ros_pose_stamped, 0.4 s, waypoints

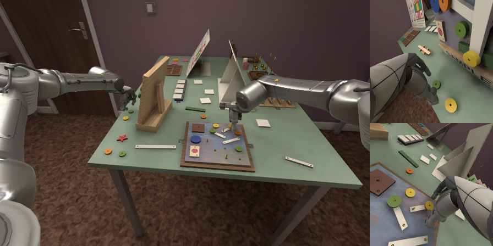R 786 82 43, 1 0 -100, 95 30 0, 21, tips 15 25 122, 17 76 124, 7 47 80, -11 43 71. L 746 605 32, 0 0 -100, -100 0 0, 22, tips 15 -24 122, 17 -78 123, 7 -47 80, -11 -43 71. Base. Head 23 37. Camera 137 37 527, 73 31 -61, 39 -92 0
right_pose: {position: {x: 0.7856, y: 0.0824, z: 0.0435}, orientation: {x: 0.592, y: 0.806, z: 0.001, w: 0.002}}
right_gripper: {position: 0.0207}
right_thumb: {thumb_x: 0.0154, thumb_y: 0.0248, thumb_z: 0.1225}
right_index: {index_x: 0.0172, index_y: 0.0761, index_z: 0.1236}
right_middle: {middle_x: 0.0071, middle_y: 0.0472, middle_z: 0.0799}
right_ring: {ring_x: -0.0106, ring_y: 0.0434, ring_z: 0.0712}
left_pose: {position: {x: 0.7461, y: 0.6046, z: 0.0318}, orientation: {x: 0.706, y: -0.708, z: 0.001, w: 0.000}}
left_gripper: {position: 0.0224}
left_thumb: {thumb_x: 0.0153, thumb_y: -0.0237, thumb_z: 0.1223}
left_index: {index_x: 0.0171, index_y: -0.0777, index_z: 0.1234}
left_middle: {middle_x: 0.0069, middle_y: -0.0470, middle_z: 0.0801}
left_ring: {ring_x: -0.0107, ring_y: -0.0433, ring_z: 0.0713}
base: {forward: 0.0000, left: 0.0000, turn_left: 0.000}
head: {pan: 0.397, tilt: 0.649}

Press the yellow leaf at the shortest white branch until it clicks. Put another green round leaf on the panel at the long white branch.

right_pose: {position: {x: 0.7850, y: 0.0812, z: 0.0451}, orientation: {x: 0.592, y: 0.806, z: -0.001, w: 0.001}}
right_gripper: {position: 0.0090}
right_thumb: {thumb_x: 0.0170, thumb_y: 0.0334, thumb_z: 0.1225}
right_index: {index_x: 0.0180, index_y: 0.0675, index_z: 0.1237}
right_middle: {middle_x: 0.0071, middle_y: 0.0472, middle_z: 0.0800}
right_ring: {ring_x: -0.0105, ring_y: 0.0434, ring_z: 0.0713}
left_pose: {position: {x: 0.7462, y: 0.6046, z: 0.0317}, orientation: {x: 0.706, y: -0.708, z: 0.001, w: 0.000}}
left_gripper: {position: 0.0219}
left_thumb: {thumb_x: 0.0156, thumb_y: -0.0242, thumb_z: 0.1223}
left_middle: {middle_x: 0.0069, middle_y: -0.0470, middle_z: 0.0802}
left_ring: {ring_x: -0.0107, ring_y: -0.0433, ring_z: 0.0714}
base: {forward: 0.0000, left: -0.0001, turn_left: 0.000}
head: {pan: 0.396, tilt: 0.650}
